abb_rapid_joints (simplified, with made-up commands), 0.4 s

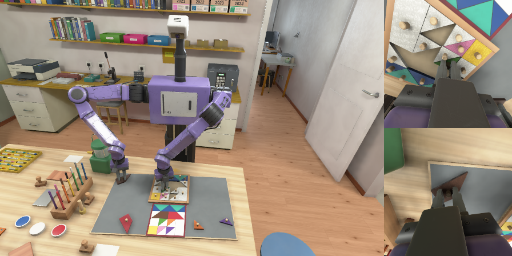R joints 111 73 16 128 -111 -54 -114, 281 -322 32, 0 0 -100, -26 97 0, 23. L joints 99 -13 42 93 -67 -46 130, 347 -63 39, 0 0 -100, 35 -94 0, 11. Torso joints 804. Base. Camera 1161 67 907, -86 1 -51, -1 100 4
T_ROB_R: MoveAbsJ [110.9,72.9,16.0,128.4,-111.4,-53.6,-114.4], v10, fine, tool0;
T_ROB_R: g_MoveTo 22.9;
T_ROB_L: MoveAbsJ [98.8,-13.5,41.9,92.5,-67.4,-46.4,130.0], v10, fine, tool0;
T_ROB_L: g_MoveTo 11.0;
Set_torso [803.9];
Set_base [0.0,0.0,0.0];

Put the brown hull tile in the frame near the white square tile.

T_ROB_R: MoveAbsJ [111.9,73.6,15.4,128.8,-110.9,-54.3,-114.9], v10, fine, tool0;
T_ROB_R: g_MoveTo 7.9;
T_ROB_L: MoveAbsJ [98.8,-13.5,42.0,92.3,-67.1,-46.6,129.7], v10, fine, tool0;
T_ROB_L: g_MoveTo 23.1;
